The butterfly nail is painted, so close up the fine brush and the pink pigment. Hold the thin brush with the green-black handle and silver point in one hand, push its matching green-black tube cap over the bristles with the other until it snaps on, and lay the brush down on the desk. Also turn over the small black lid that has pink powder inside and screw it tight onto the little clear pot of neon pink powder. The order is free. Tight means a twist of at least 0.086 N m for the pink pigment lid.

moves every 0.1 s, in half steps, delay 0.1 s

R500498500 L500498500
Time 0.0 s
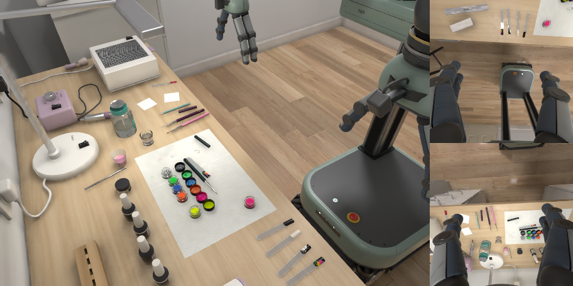C544 R507594434500600500547500412126t500425646i512574647m488574647e530536443 L555583324500600500453500588126t500575645i512426647m488426647e575527338

R500502500 L500502500
R500514500e500516500 L500514500e500516500
R500530500e500532500 L500530500e500532500
R500550500e500552500 L501550501e500552500
R500564500e500564500 L500564500e501564501
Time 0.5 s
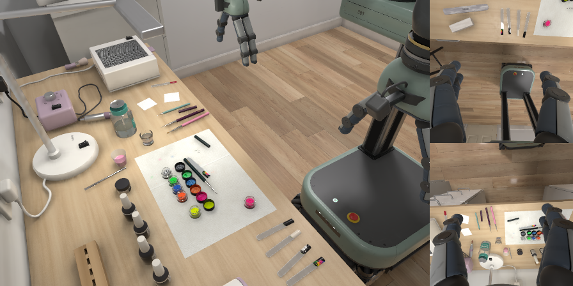C544 R507596434500600500547500412126t500425646i512574647m488574647e530538443 L555585324500600500453500588126t500575645i512426647m488426647e575529338

R500570500e501570501 L500570500e501570501
R501570501e501570501 L500570500e500570500
R500566500e501566501 L500566500e500566500
R501560501e500562500 L501560501e500562500
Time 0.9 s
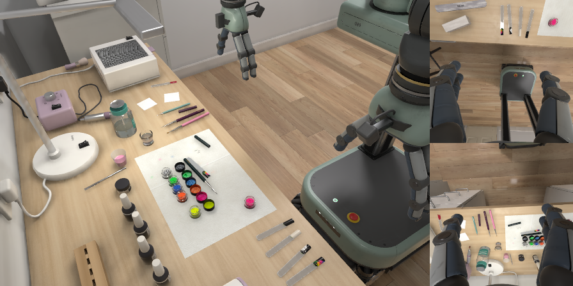C544 R507605434500600500547500412126t500425646i512574647m488574647e530548443 L555594324500600500453500588126t500575645i512426647m488426647e575539338

R500554500e500556500 L500554500e500556500
R500554500e500556500 L500554500e500556500
R500554500e500558500 L500554500e500558500
R500550500e500554500 L500550500e500552500
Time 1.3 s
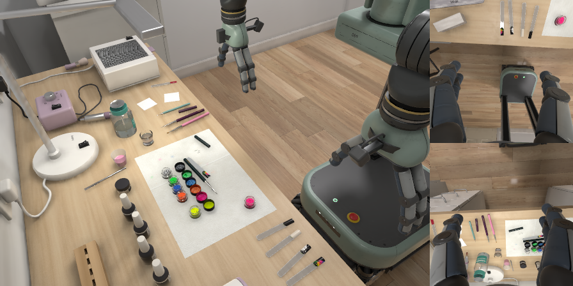C544 R507614434500600500547500412126t500425646i512574647m488574647e530557443 L555604324500600500453500588126t500575645i512426647m488426647e575548338

R500536500e500540500 L501536501e500540500
hold
hold
hold
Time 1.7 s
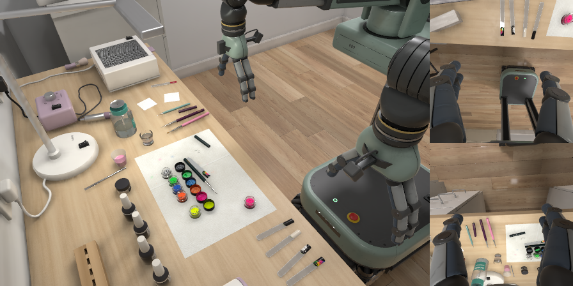C544 R507622434500600500547500412126t500425646i512574647m488574647e530564443 L555611324500600500453500588126t500575645i512426647m488426647e575555339

L500500500
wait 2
R466512503500516500500t500510500i500490500m500490500 L462508524492496503500
R432526506500530500500t500512500i500488500m500488500 L426520550483494506500
R400538508500542500500t500511500i500489500m500489500 L392528573477490509500
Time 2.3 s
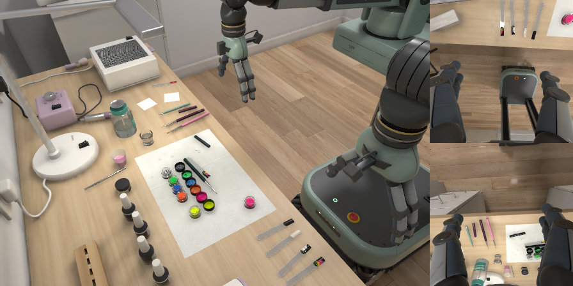C544 R507622434500600500546500411126t500427646i512571647m488571647e530565443 L555612324500600499453500588126t500575645i512426647m488426647e575556339

R387542510500548500500t500508499i500490499m500490499 L378532582475490512500
R386544508500546500500t500506500i500489500m500489500 L375534585476488513500
R391540508500542500500t500506500i500489500m500489500 L375534585476488516500
R418530507499530501500t500506500i500488500m500488500 L375534585479488519500
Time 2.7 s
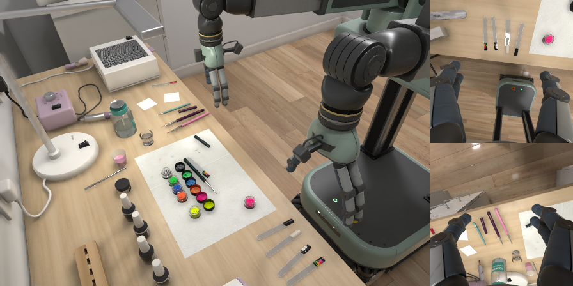C544 R491628435501600500524500403098t500441646i512556647m488556647e514569443 L537617335495599487448509585126t500575645i512426647m488426647e562560354

Rt500507500i500489500m500489500 L375534585479488521500
R482506502t500508500i500489500m500489500 L375532585480490523500
Rt500508500i500488500m500488500 L375534585482490524500
Rt500509500i500488500m500488500 L375532585483490526500
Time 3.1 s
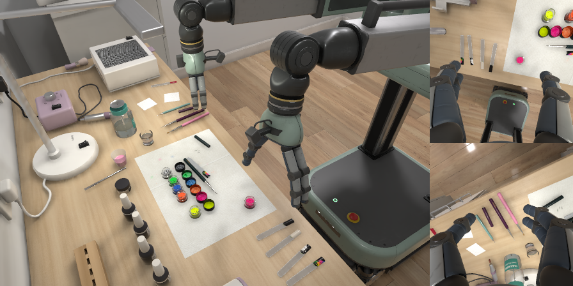C544 R481632436500600500511500401077t500448646i512543647m488543647e504573444 L518622348487596475442513580126t500575645i512426647m488426647e549566371

Rt500509500i500488500m500488500 L378536582486490526500
Rt500509500i500488500m500488500 L392552573489492520500
Rt500511500i500494500m500494500 L410568560
Rt500512500i500494500m500494500 L442560539
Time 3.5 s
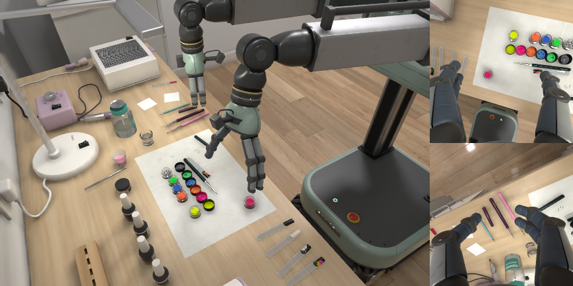C544 R480633436500600499511499401053t500459646i512529647m488529647e504573444 L499628360477591466436512576126t500575645i512426647m488426647e537573385

Rt500512500 L469538520
Rt500503499i500497499m500497499
Rt500510497i500491497m500491497
Rt500504499i500497499m500497499
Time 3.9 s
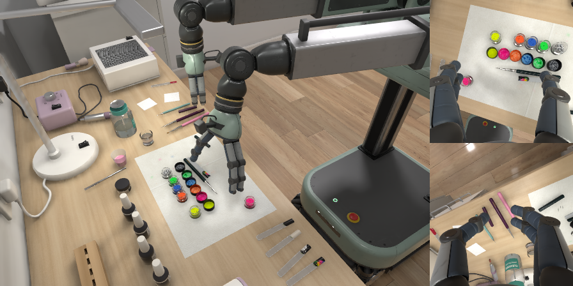C544 R480633436500600499511499401035t500471646i512523647m488523647e504573444 L491635365475590465435512575126t500575645i512426647m488426647e531580390

Rt500512497i500493498m500493498
Rt500501501i500504501m500504501
Rt500503500i500499500m500499500
Rt500496502i500505502m500505502 L501496499
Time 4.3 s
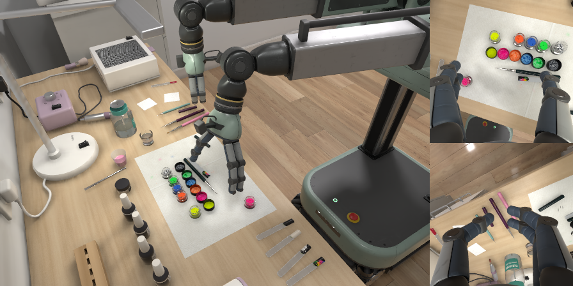C544 R480633436500600499511499401020t500480644i512517645m488517645e504573444 L491635365475590465435511575126t500575645i512426647m488426647e531580390

R501496499
hold
L501496499
hold
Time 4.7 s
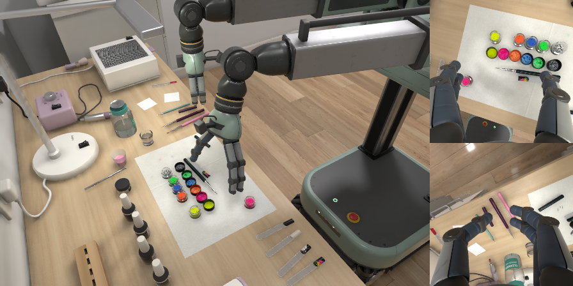C544 R480632436500600499511499401029t500476645i512522647m488522647e504573444 L491635365475590465435511575126t500575645i512426647m488426647e531580390

hold
L500522503499498501500
L500544506497496503500
L500554506
L497544506
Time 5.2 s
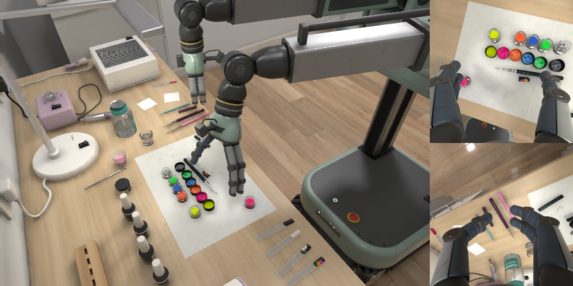C544 R480632436500600499511499401029t500476645i512522647m488522647e504572444 L491638365475590464434512575126t500575645i512426647m488426647e531582390

L492526514
L485512524
L478504534
L474500538
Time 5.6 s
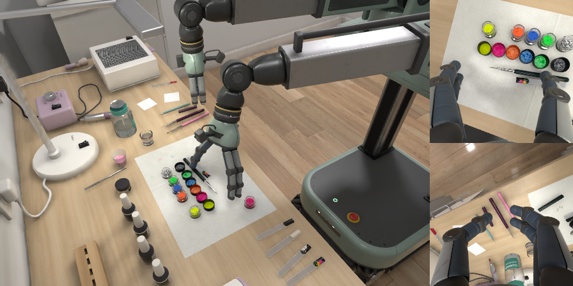C544 R480632436500600499511499401029t500476645i512522647m488522647e504572444 L490643368475590463433511574126t500575645i512426647m488426647e530587392

L471500541
L472498537
L481490529
L490478518
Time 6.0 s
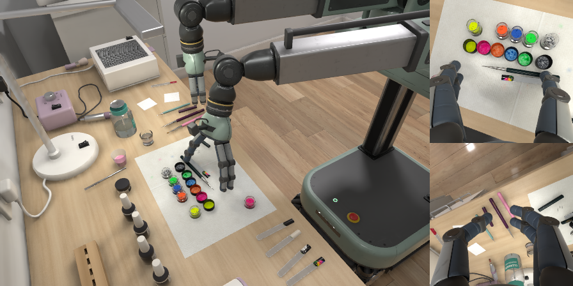C544 R480632436500600499511499401029t500476645i512522647m488522647e504573444 L485643374475590464433511574126t500575645i512426647m488426647e526587397

L506464523506498497500
L522456535511496494500
L536464555520494486500
L546480570524492479500
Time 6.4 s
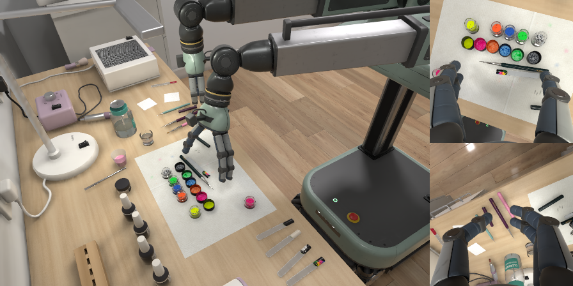C544 R480632436500600499511499401029t500476645i512522647m488522647e504573444 L486639378477591466433510573126t500575645i512426647m488426647e525584400

L549496579528492474500
L549508576527492473500
L536508555520494480500
hold
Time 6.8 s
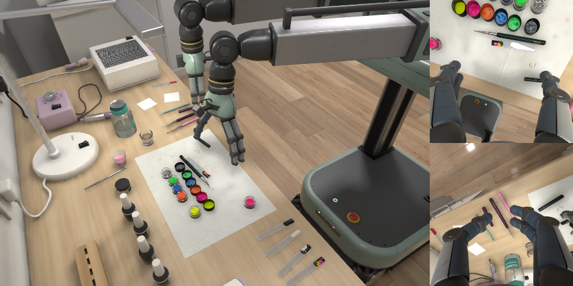C544 R480632436500600499511499401029t500476645i512522647m488522647e504573444 L494638390490597478431509572126t500575645i512426647m488426647e525579403

L510502513506498494500
L504500504
hold
L500498500
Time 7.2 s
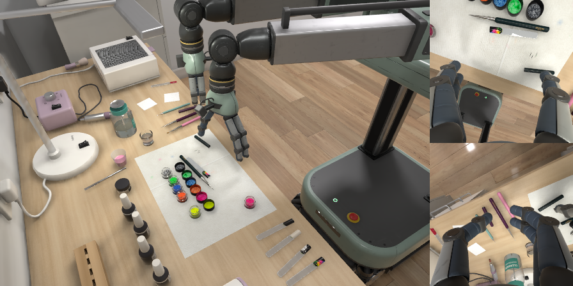C544 R480632436500600499511499401029t500476645i512522647m488522647e504573444 L496639392494598481430509571126t500575645i512426647m488426647e525579405

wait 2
L500512497501502499500
L500524497501504499500
L501532496
L503530497
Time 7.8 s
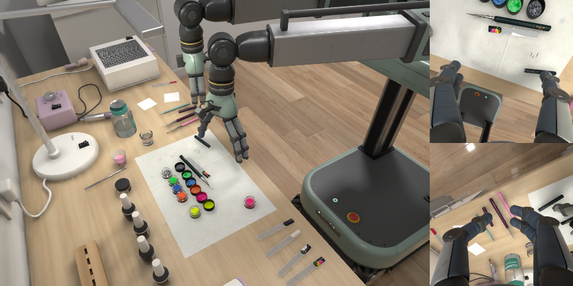C544 R480632436500600499511499401029t500476645i512522647m488522647e504573444 L496641392494598482431509572126t500575645i512426647m488426647e524580404

L511520489
L521510479
L529502467
L534500463
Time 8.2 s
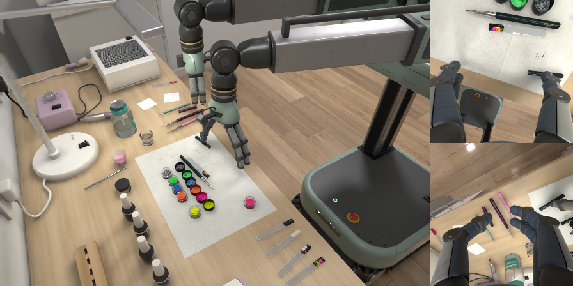C544 R480632436500600499511499401029t500476645i512522647m488522647e504572444 L497644390494598482432509572126t500577645i512426647m488426647e525583403

L535500461t500498501
L532498464
L524488473t500497501
L511478483
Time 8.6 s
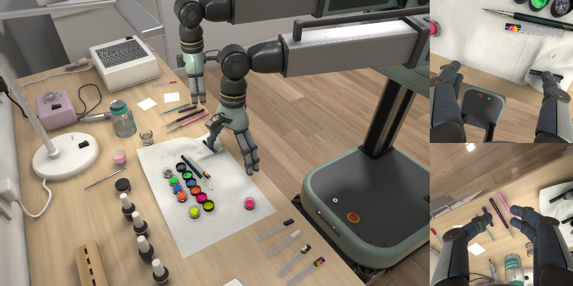C544 R480632436500600499511499401029t500476645i512522647m488522647e504573444 L502644385494598482432509573126t500577645i512426647m488426647e530584398

L486466486493500507500t500497501
L459462479486500520500t500500501
L433472471478500531500t500501500
L418488464472502537500
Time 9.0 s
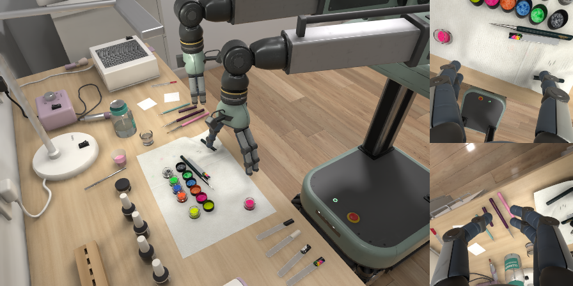C544 R480632436500600499511499401029t500476645i512522647m488522647e504573444 L500640382489597479431508572126t500575646i512426647m488426647e531581397

L418512464471504536500
L428530468472504531500
L449536478
L472534489489502511500
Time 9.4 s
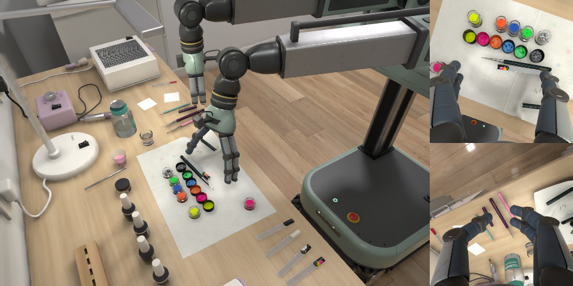C544 R480632436500600499511499401029t500476645i512522647m488522647e504573444 L487641376472589465431506572126t500575646i512426647m488426647e529584399

L480520506
L480510523
L475504534
L475502537
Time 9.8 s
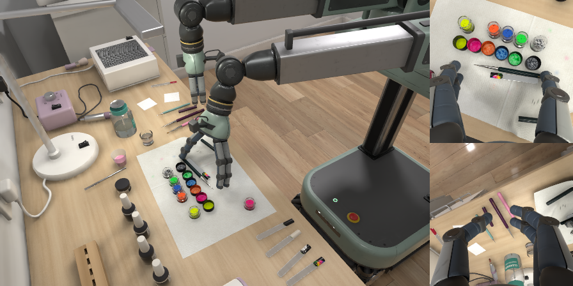C544 R481632436500600499511499401029t500476645i512522647m488522647e504572444 L484645376469587463431506572126t500576646i512426647m488426647e528589401

L481492529
L490478513
L501458487500500503500
L509444459499500504500
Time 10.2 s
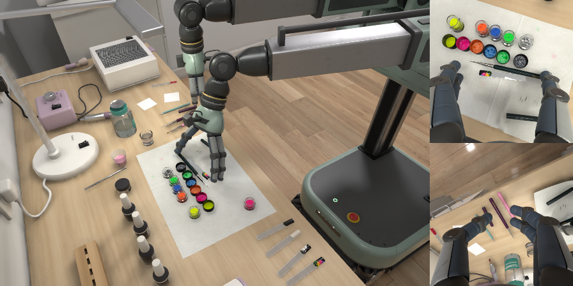C544 R480632436500600499511499401029t500476645i512522647m488522647e504573444 L480643381469587463431506572126t500575646i512426647m488426647e524589404

L516448426499504501500
L520462399499508499500
L523478382499512493500
L524486375499514493500
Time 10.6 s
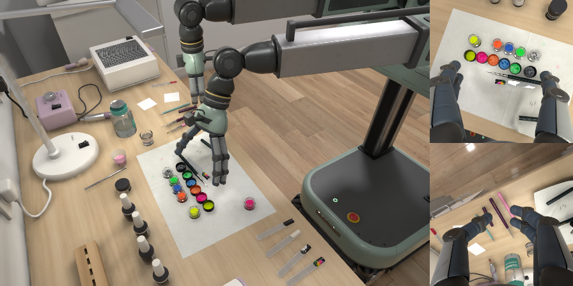C544 R480632436500600499511499401029t500476645i512522647m488522647e504573444 L482637373467587463432506573126t500575646i512426647m488426647e527583397

L525488374497516492500
L525490374497516492500
L525498379497514492500
L523508391500510492500
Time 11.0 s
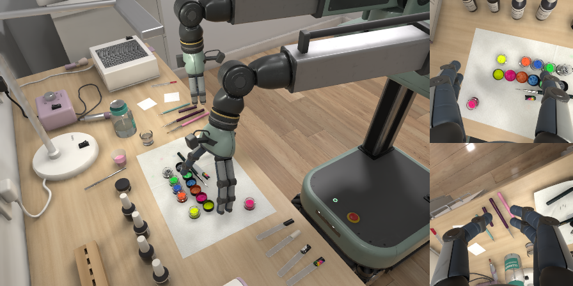C544 R480632436500600499511499401029t500476645i512522647m488522647e504573444 L485635353468588464439510578126t500575646i512426647m488426647e529581380

L517510422
hold
R501498501
hold
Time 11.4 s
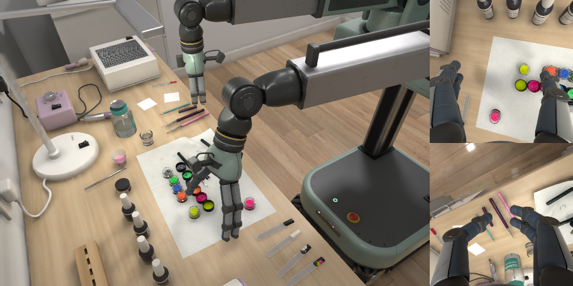C544 R480632436500600499511499401029t500476645i512522647m488522647e504573444 L488637339470589466443512581126t500575646i512426647m488426647e531582368

hold
hold
L500516497
L499534496
L499546496
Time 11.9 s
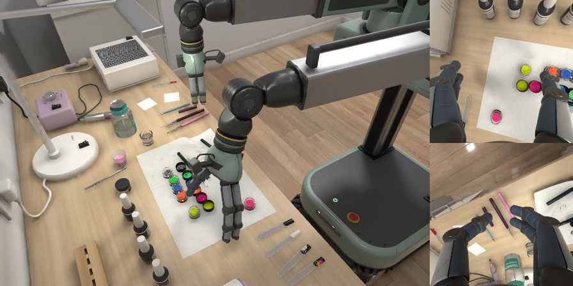C544 R481632436500600499511499401029t500476645i512522647m488522647e504573444 L488637339470589466443512581126t500575646i512426647m488426647e531582367

L500546497
L510532504
L518518510
L526506514
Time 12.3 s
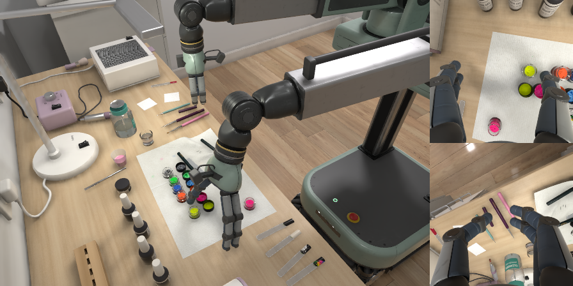C544 R481632436500600499511499401029t500476645i512522647m488522647e504573444 L488644338470589466443512581126t500575646i512426647m488426647e531588367

L528500517
L536498521
L541498524
L546498528
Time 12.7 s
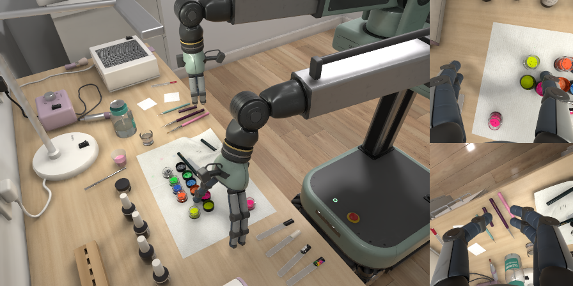C544 R481632436500600499511499401029t500476645i512522647m488522647e504573444 L492645341470589466442512581126t500575646i512426647m488426647e535589369

L548498528
L550498529
L550500529
L550500529
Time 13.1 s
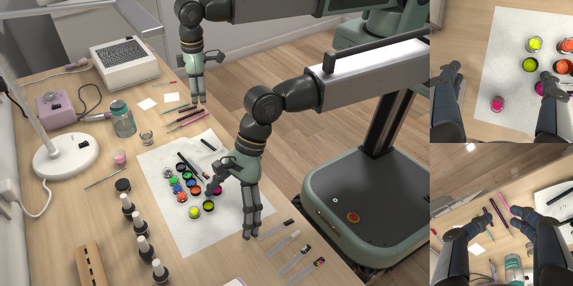C544 R481632436500600499511499401029t500476645i512522647m488522647e504573444 L499645345470589466442512581126t500575646i512426647m488426647e542589373

L550498529
L550498529
L546496528
L528492517
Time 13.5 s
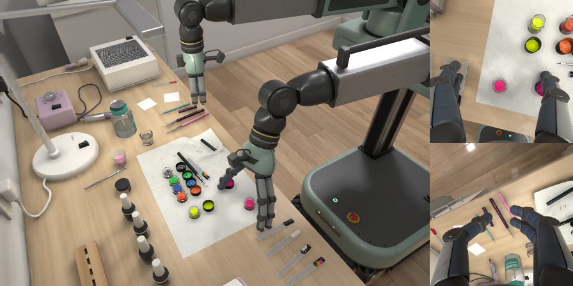C544 R481632436500600499511499401029t500476645i512522647m488522647e504573444 L506645349470589466443512581126t500575646i512426647m488426647e550589377

L510480504500498500500t500495500i500506500m500506500
L507454493506492506500t500488500i500512500m500512500
R504498493 L515428487514484511500t500489500i500512500m500512500
R515498462501492501500 L530426484534472514500t500490500i500511500m500511500
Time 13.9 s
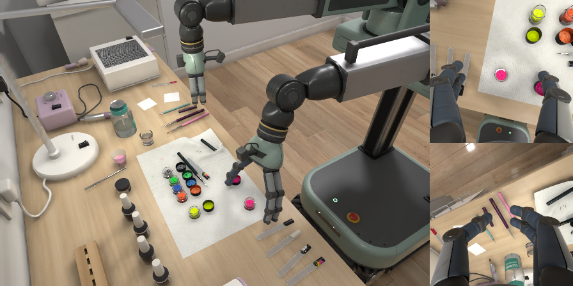C544 R481632436500600499511499401029t500476645i512522647m488522647e504573444 L510643351470589466442511580120t500570646i512432647m488432647e553587378

R529498422501484501500 L541440481550460512500t500493500i500511500m500511500
R541498389501478501500 L544458478564452509500t500494500i500511500m500511500
R548500374499476501500 L545470477572450506500t500495500i500511500m500511500
R549500369499476501500 L545472477576450505500t500494500i500511500m500511500
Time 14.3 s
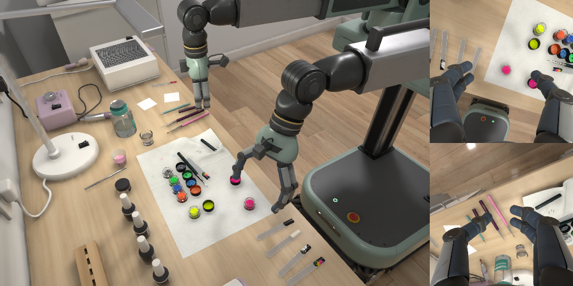C544 R484632427499600500517500402029t500476645i512522647m488522647e507573436 L515633349469593480428491569095t500559646i512447647m488447647e558577370

R549500369499476501500 L546474478578452503500t500493500i500511500m500511500
R549498369499474501500 L546474478578454503500t500491500i500511500m500511500
R549498369499474501500 L548476477578456501500t500491500i500512500m500512500
R549498369499476501500 L548476477581458500500t500491500i500512500m500512500
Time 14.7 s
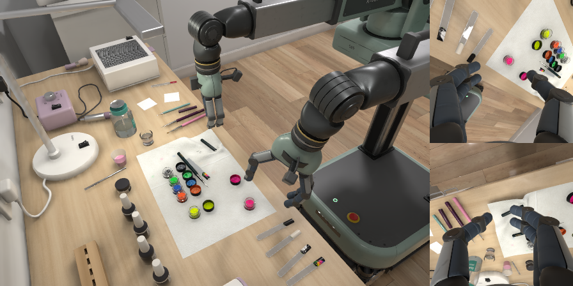C544 R491633407499600500530500405029t500476645i512522647m488522647e514573420 L522629346468594510414467539074t500551646i512459647m488459647e564573352

R549500369497476503500 L549478475582462499500t500491500i500512500m500512500
R549500369497476503500 L551478477583464498500t500491500i500506500m500506500
R548504374499478501500 L551478477585468499500t500489499i500505499m500505499
R543524388500480497500 L549478478588472499500t500488499
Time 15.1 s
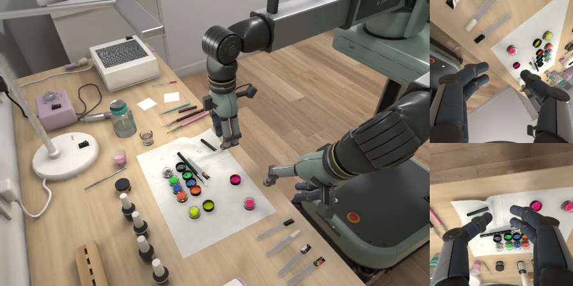C544 R498633387498600499542500409029t500476645i512522647m488522647e520573403 L530626343463583541409458503050t500540646i512472647m488472647e572576334

R534544408503484494500 L549478478588476499500t500498499i500503499m500503499
R523542439 L551480477589480500500t500491498i500509498m500509498
R512528467503494497500 L551480477589484503500t500497500i500501500m500501500
L552480478591490505500t500487497i500507498m500507498
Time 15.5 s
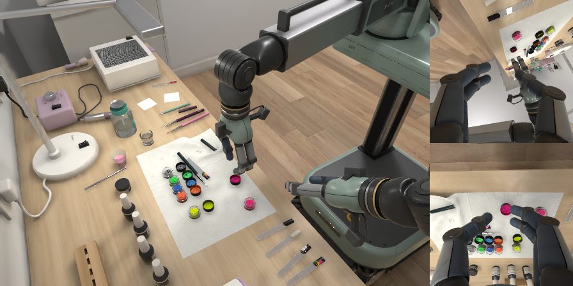C544 R504637373499600499550500413029t500476645i512522647m488522647e523577388 L536623341456562565411463474039t500532645i512475646m488475646e582586317

L554480480589494506500t500499501i500496501m500496501
L563476475581496509500
R500498500 L569472475569496512500
L556476480547496509500
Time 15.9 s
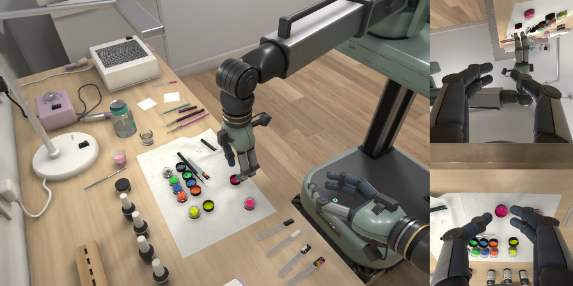C544 R505639370500600500551501414029t500476645i512522647m488522647e524578387 L545619338450520584414481454031t500525645i512477646m488477646e591602306

hold
hold
L504496499504500501500
hold
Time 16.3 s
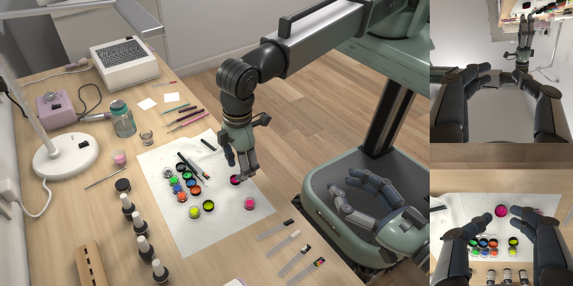C544 R505639370500600500551501414029t500476645i512522647m488522647e524578387 L552616335448501585415487449034t500526645i512475646m488475646e598609303

hold
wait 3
L499498504
R500498503 L497498506
hold
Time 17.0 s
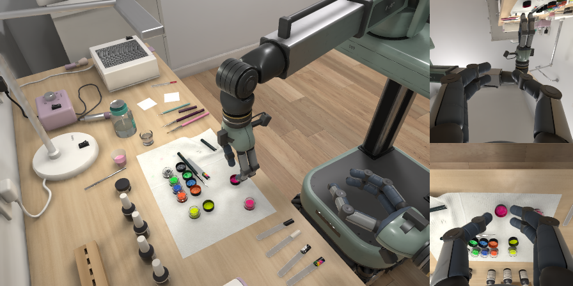C544 R505639370500600500551501414029t500476645i512522647m488522647e524578387 L552615335448500586415487449034t500526645i512475646m488475646e598610303

hold
hold
hold
R496514499
R491528497499500499500
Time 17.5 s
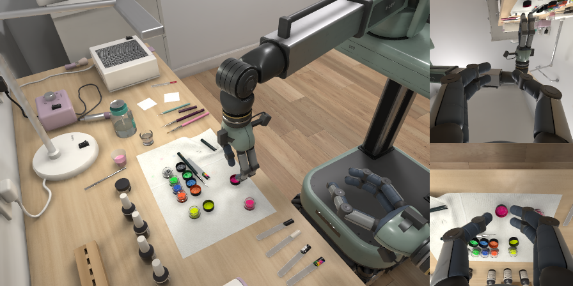C544 R505639370500600500551501414029t500476645i512522647m488522647e524578387 L552615336448500586415487449034t500526645i512475646m488475646e597610304

R490536496
R491534497
R497528500
R499522501
